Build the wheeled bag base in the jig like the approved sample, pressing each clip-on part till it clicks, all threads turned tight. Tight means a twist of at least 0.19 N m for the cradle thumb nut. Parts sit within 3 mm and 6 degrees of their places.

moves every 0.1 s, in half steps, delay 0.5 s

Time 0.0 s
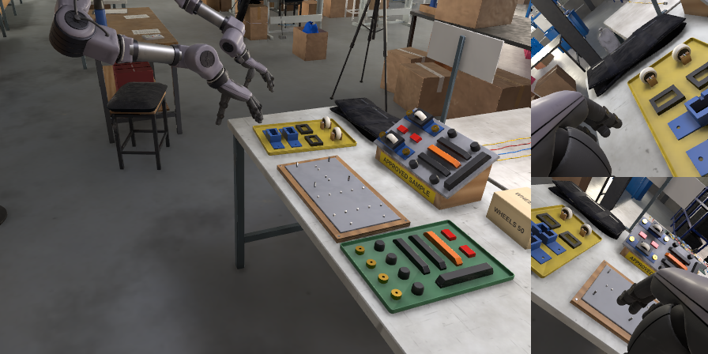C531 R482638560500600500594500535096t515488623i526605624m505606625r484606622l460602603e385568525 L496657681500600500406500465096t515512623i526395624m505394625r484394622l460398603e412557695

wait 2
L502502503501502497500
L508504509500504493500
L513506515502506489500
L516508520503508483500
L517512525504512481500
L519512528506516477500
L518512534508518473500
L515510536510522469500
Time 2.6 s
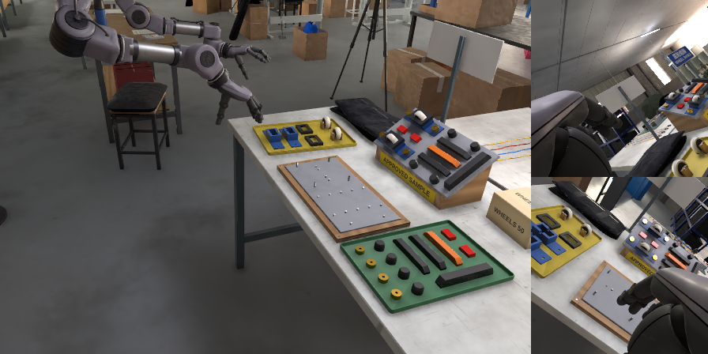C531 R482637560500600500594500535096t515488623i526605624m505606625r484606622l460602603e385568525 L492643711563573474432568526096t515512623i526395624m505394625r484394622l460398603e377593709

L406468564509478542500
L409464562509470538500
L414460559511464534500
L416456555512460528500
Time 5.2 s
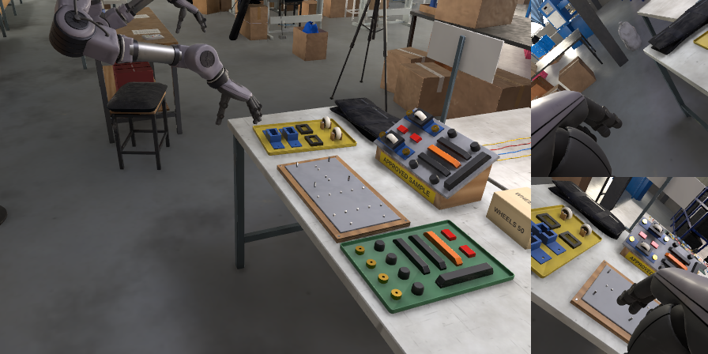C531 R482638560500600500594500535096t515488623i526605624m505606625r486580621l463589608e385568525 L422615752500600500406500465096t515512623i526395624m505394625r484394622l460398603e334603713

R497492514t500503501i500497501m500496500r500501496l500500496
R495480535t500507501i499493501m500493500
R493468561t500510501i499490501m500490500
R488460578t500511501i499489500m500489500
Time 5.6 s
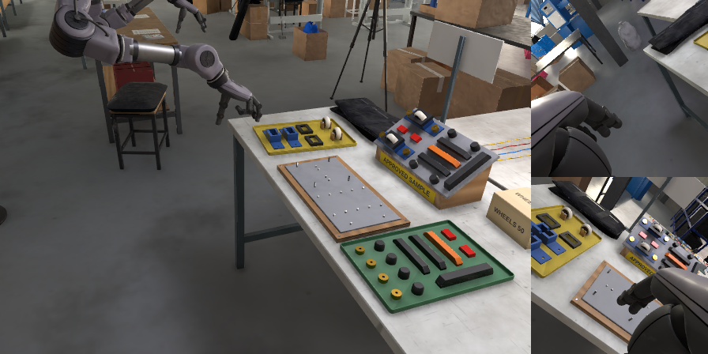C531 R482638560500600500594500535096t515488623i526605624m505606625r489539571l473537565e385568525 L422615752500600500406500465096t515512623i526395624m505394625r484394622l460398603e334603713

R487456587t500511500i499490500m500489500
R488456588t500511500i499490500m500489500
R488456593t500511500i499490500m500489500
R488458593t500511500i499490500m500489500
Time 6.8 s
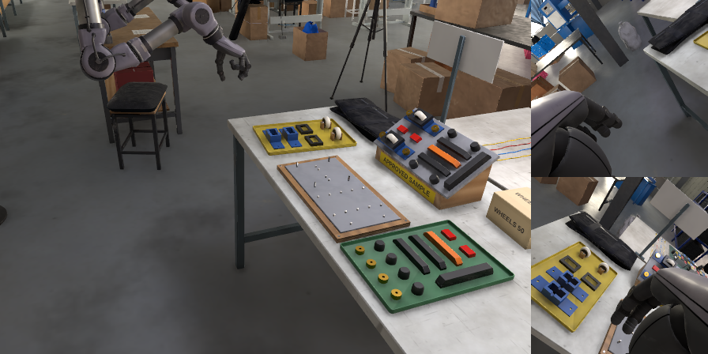C531 R475617604501600500594499534041t515518625i523575626m505574625r489540566l473537560e383599565 L422615752500600500406500465096t515512623i526395624m505394625r484394622l460398603e334603713

Ri500502500r500500501
Rm500501500
Rl500499500
B499496502
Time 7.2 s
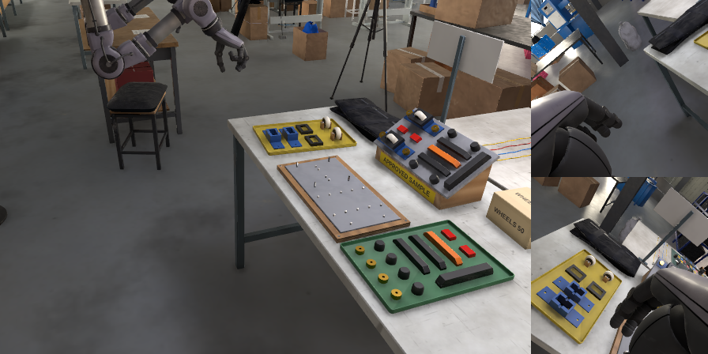C531 R474614611500600500594500535034t515522624i523570625m505571625r489540566l473537559e383603584 L422615752500600500406500465096t515512623i526395624m505394625r484394622l460398603e334603713

B498490504
B497484507
B496478510
B494471513
B493465516
B492460518
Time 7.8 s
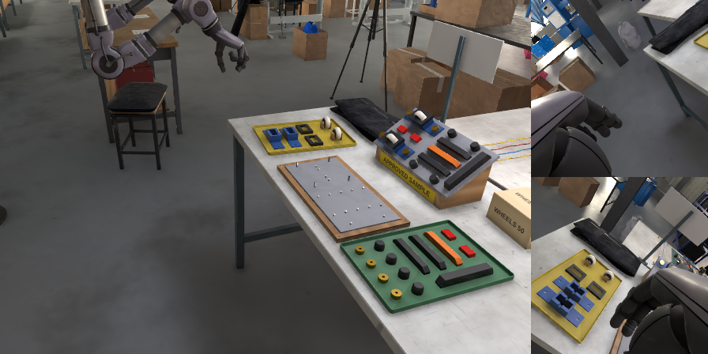C531 R474614611500600500594500535035t515522625i523572625m505572625r489540567l473537560e383603583 L422615752500600500406500465096t515512623i526395624m505394625r484394622l460398603e334603713

B492455521
B491449523
B490445525
B489440527
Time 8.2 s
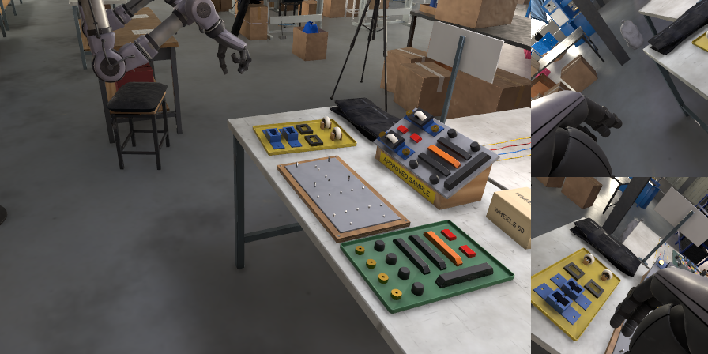C531 R477614606500600500593500537035t515522625i523572625m505572625r489540567l473537560e387603575 L420615745500600500407500463096t515512623i526395624m505394625r484394622l460398603e334603703

B489438528
B488435530
B488433531
B488431531
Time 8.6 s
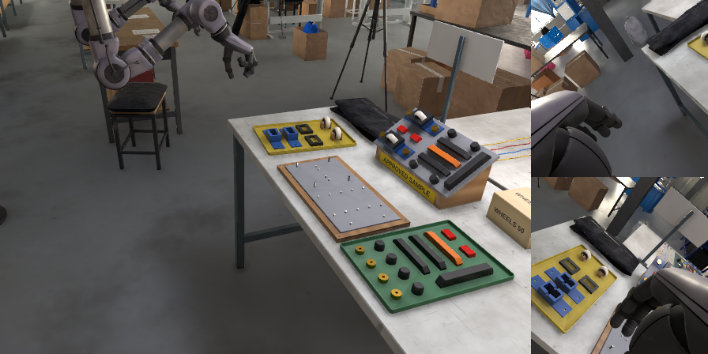C531 R482614594500600500590500543035t515522625i523572625m505572625r489540567l473537560e394603559 L417615730500600500410500457096t515512623i526395624m505394625r484394622l460398603e333603683

B487428532
B487428533
B487427534
B487428533
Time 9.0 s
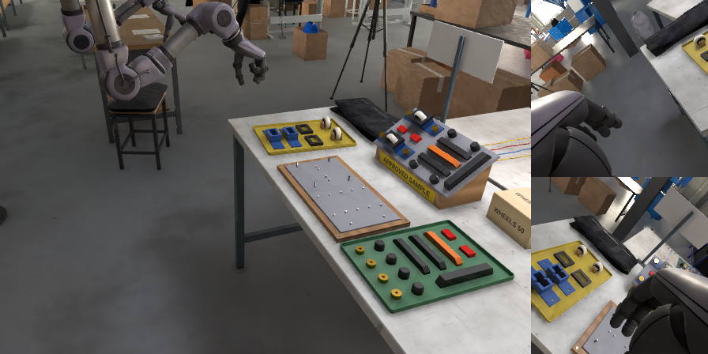C531 R491614579500600500586500551035t515522625i523572625m505572625r489540567l473537560e407603536 L415615708500600500414500449096t515512623i526395624m505394625r484394622l460398603e335603655

B487428532
B488431531
B488433530
B488436529
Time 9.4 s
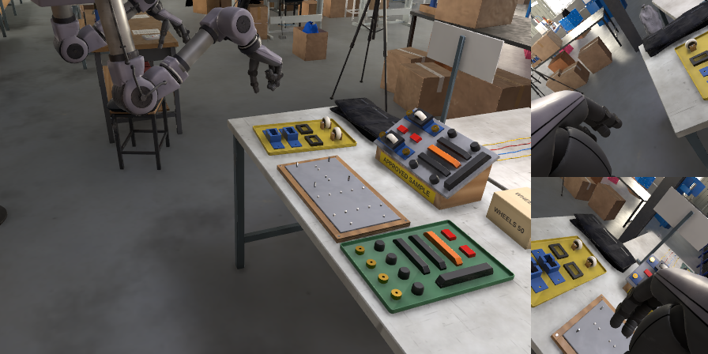C531 R503614563500600500581500559035t515522625i523572625m505572625r489540567l473537560e423603512 L414615684500600500419500441096t515512623i526395624m505394625r484394622l460398603e340603624

B489438528
B490442526
B490447524
B491451523
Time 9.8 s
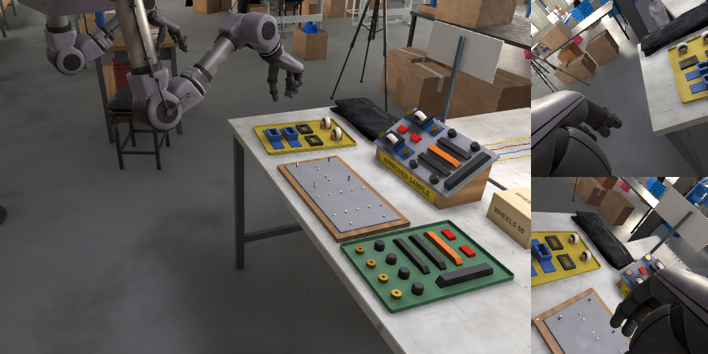C531 R516614548500600500575500566035t515522625i523572625m505572625r489540567l473537560e441603489 L416615660500600500425500434096t515512623i526395624m505394625r484394622l460398603e348603593

B492456520
B493463517
B493468515
B495474512
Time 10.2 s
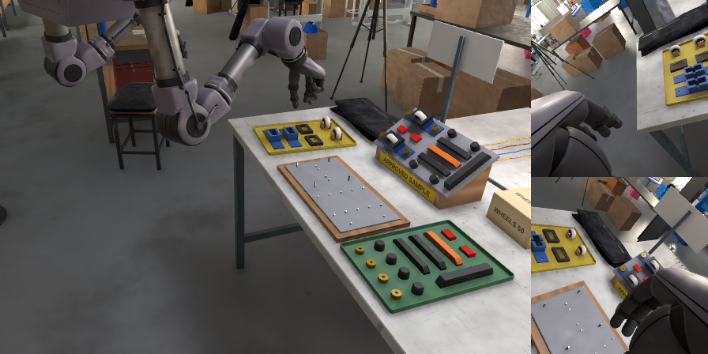C531 R529614536500600500569500572035t515522625i523572625m505572625r489540567l473537560e459603471 L420615639500600500431500428096t515512623i526395624m505394625r484394622l460398603e358603567

B496480509
B497487506
B498493503
hold
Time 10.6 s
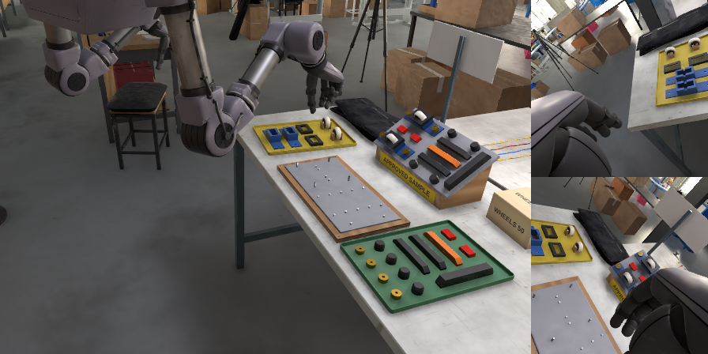C531 R539614528500600500564500576035t515522625i523572625m505572625r489540567l473537560e473603459 L424615625500600500436500423096t515512623i526395624m505394625r484394622l460398603e366603548

hold
hold
hold
hold
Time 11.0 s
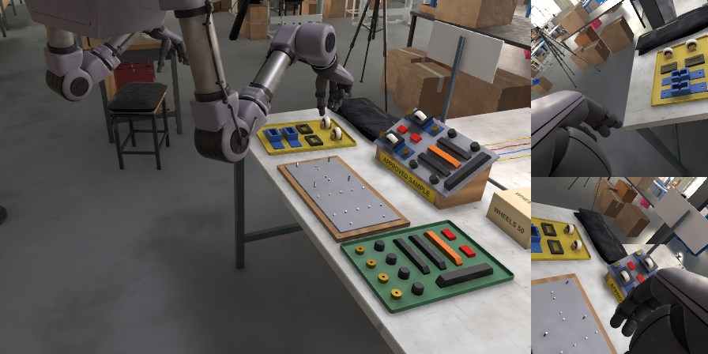C531 R544614525500600500562500578035t515522625i523572625m505572625r489540567l473537560e480603454 L426615618500600500438500422096t515512623i526395624m505394625r484394622l460398603e371603539

R500502500 L500502500
R500510500e500510500 L500510500e500510500
R500522500e500522500 L500522500e500522500
R500532500e500534500 L500532500e500534500
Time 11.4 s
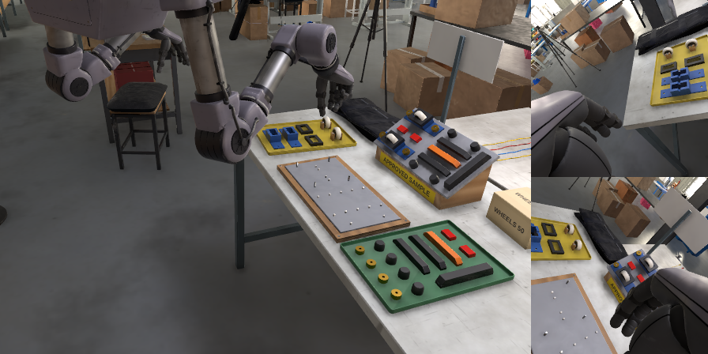C531 R544614525500600500562500578035t515522625i523572625m505572625r489540567l473537560e480603454 L426615618500600500438500422096t515512623i526395624m505394625r484394622l460398603e371603539

R500540500e500538500 L500540500e500538500
R500548500e496542498 L500550500e498542496
R500552500e496544498 L500552500e498544494
R500544500e498542498 L500544500e500542498
R500540500e500540500 L500540500e500540500
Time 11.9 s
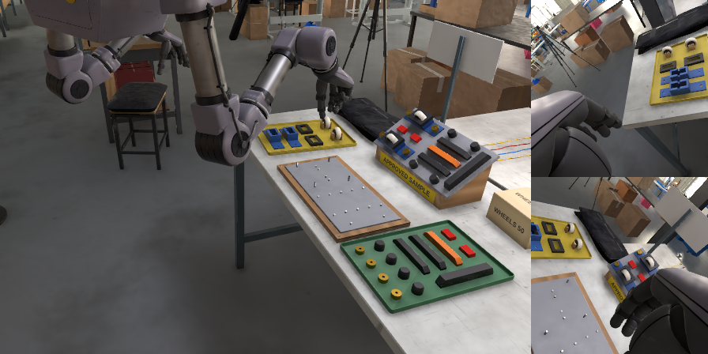C531 R544616525500600500562500578035t515522625i523572625m505572625r489540567l473537560e480605453 L426617618500600500438500422096t515512623i526395624m505394625r484394622l460398603e371605539

R500540500e500540500 L500540500e500540500
R500542500e500542500 L500542500e500542500
R500538500e502542500 L500538500e500542500
R500540500e500542500 L500540500e500542500
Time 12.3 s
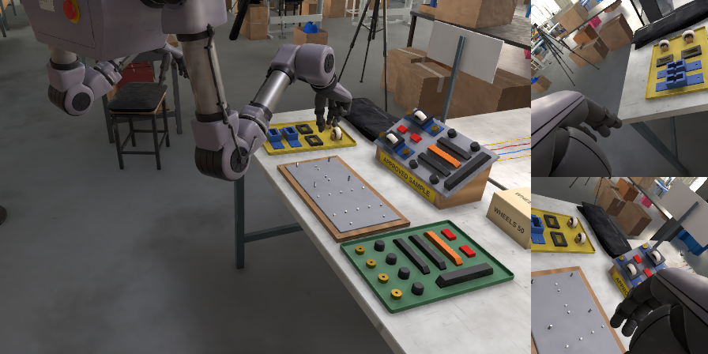C531 R544627525500600500562500578035t515522625i523572625m505572625r489540567l473537560e480614453 L426628618500600500438500422096t515512623i526395624m505394625r484394622l460398603e371614538

R500542500e500542500 L500542500e500542500
R500544500e500542500 L500544500e500542500
R500542500e500542500 L500542500e500542500
R500542500e500542500 L500542500e500542500
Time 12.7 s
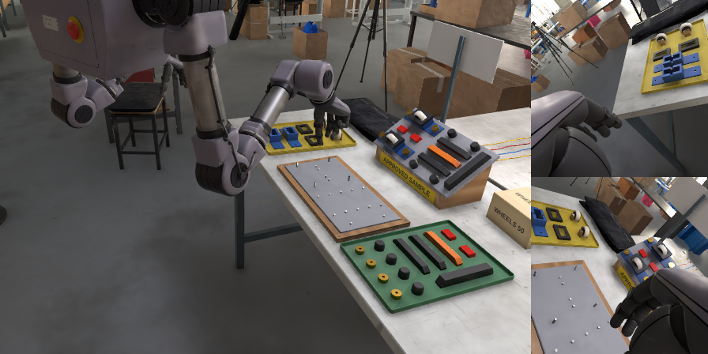C531 R544636525500600500562500578035t515522625i523572625m505572625r489540567l473537560e480623453 L426637618500600500438500422096t515512623i526395624m505394625r484394622l460398603e371623538

R500538500e500540500 L500538500e500540500
R500540500e500540500 L500538500e500540500
R500540500e500542500 L500540500e500542500
R500538500e502542500 L500538500e500542500
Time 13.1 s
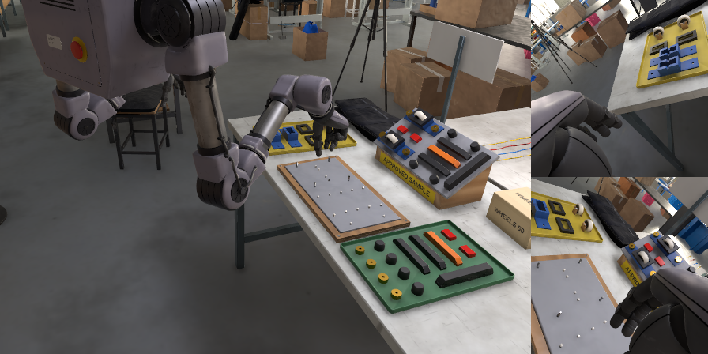C531 R544645525500600500562500578035t515522625i523572625m505572625r489540567l473537560e480632453 L426646618500600500438500422096t515512623i526395624m505394625r484394622l460398603e371632538

R500538500e502542502 L500540500e500542502
R500536500e502542502 L500536500e500542504
R500528500e504538504 L500526500e502538506
R500514500e504522502 L500514500e502522504
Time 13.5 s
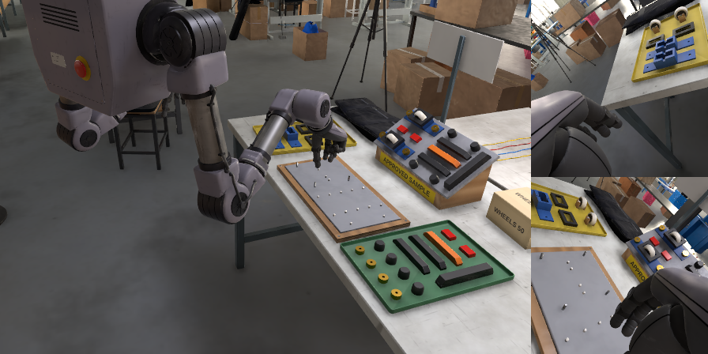C531 R544654525500600500562500578035t515522625i523572625m505572625r489540567l473537560e480641453 L426655618500600500438500422096t515512623i526395624m505394625r484394622l460398603e371641538

hold
R500502500
hold
hold
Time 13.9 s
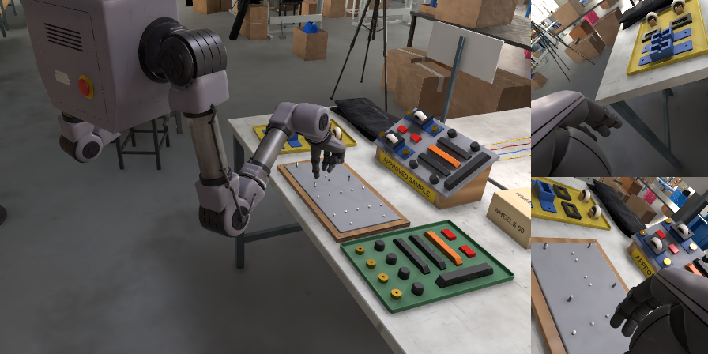C531 R544662525500600500562500578035t515522625i523572625m505572625r489540567l473537560e480650453 L426663617500600500438500422096t515512623i526395624m505394625r484394622l460398603e371650538

hold
R513500479500512500500
R524500459500526500500
R531500446500532500500
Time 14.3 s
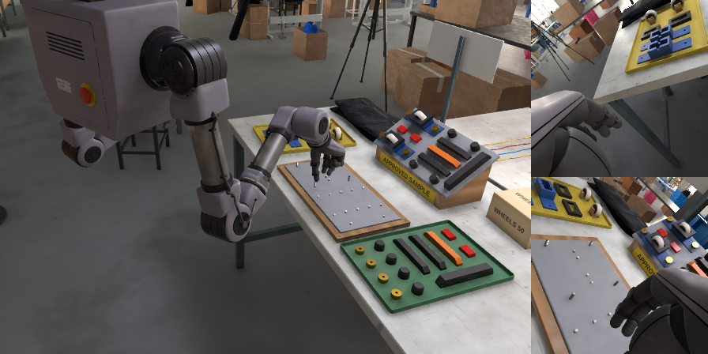C531 R544664525500600500562500578035t515522625i523572625m505572625r489540567l473537560e480653454 L426665618500600500438500422096t515512623i526395624m505394625r484394622l460398603e371653539

R533502444500536500500
R535502444500536500500
R535502444500536500500
R535502442498536500500
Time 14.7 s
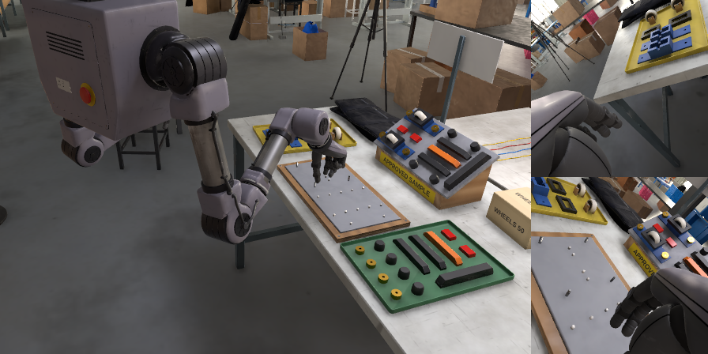C531 R545664522500600500567500574035t515522625i523572625m505572625r489540567l473537560e481653451 L426665618500600500438500422096t515512623i526395624m505394625r484394622l460398603e371653539

R533502444498534500500
R533502444500536500500
R533504442500536498500
R533504442500536498500
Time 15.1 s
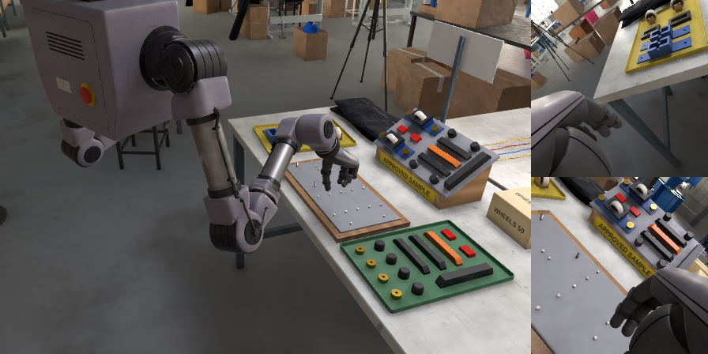C531 R553664510500600500584500554035t515522625i523572625m505572625r489540567l473537560e487649438 L426665618500600500438500422096t515512623i526395624m505394625r484394622l460398603e371653539

R533504444500536500500
R533504444500536500500
R533506444498534500500
R533508442498536500500
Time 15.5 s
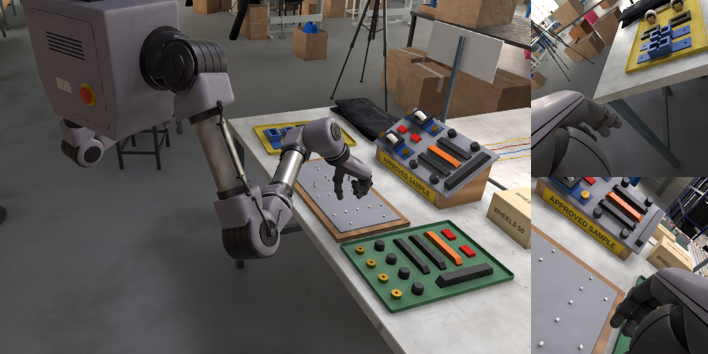C531 R560664498500600500595500530035t515522625i523572625m505572625r489540567l473537560e495642425 L426665617500600500438500422096t515512623i526395624m505394625r484394622l460398603e371653539

R535506444500536500500
R535506442500536500500
R533508442500536500500
R533510444500536500500
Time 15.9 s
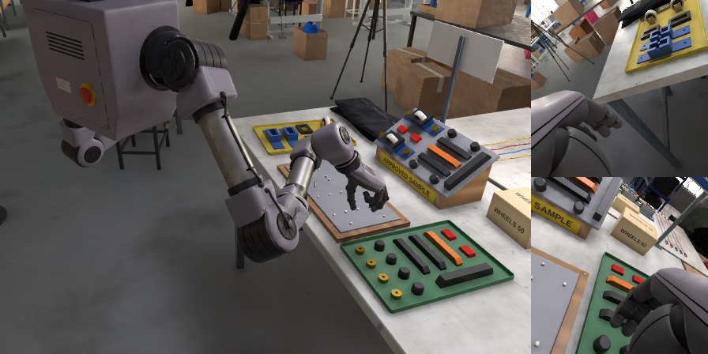C531 R567665486500600500600500504035t515522625i523572625m505572625r489540567l473537560e503632413 L426665617500600500438500422096t515512623i526395624m505394625r484394622l460398603e371653539

R533510444500536500500
R533510444498536500500
R533510444498534500500
R531514446500534500500
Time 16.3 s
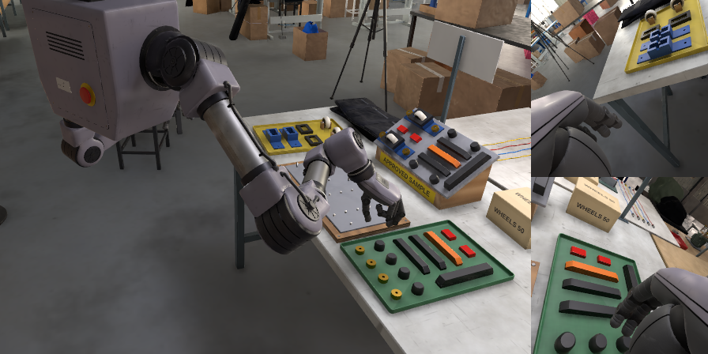C531 R575667473500600500597500477035t515522625i523572625m505572625r489540567l473537560e512619405 L426665617500600500438500422096t515512623i526395624m505394625r484394622l460398603e371653539

R531514446500536500500
R531518446500536500500
R531522448498534500500
R527530451498536500500
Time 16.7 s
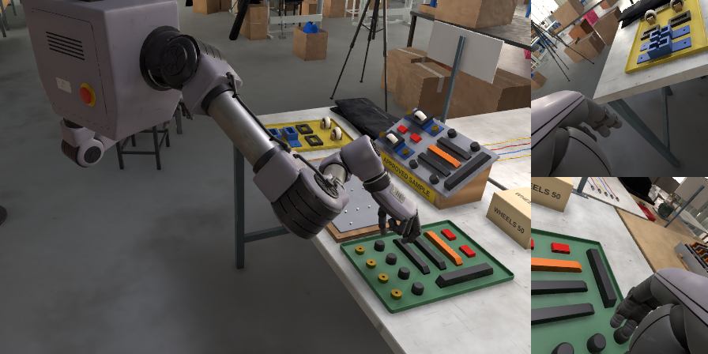C531 R582669461500600500588500452035t515522625i523572625m505572625r489540567l473537560e519608402 L426665617500600500438500422096t515512623i526395624m505394625r484394622l460398603e371653539

R522536461500534500500
R513536479500520498500
R504528494
R498516500
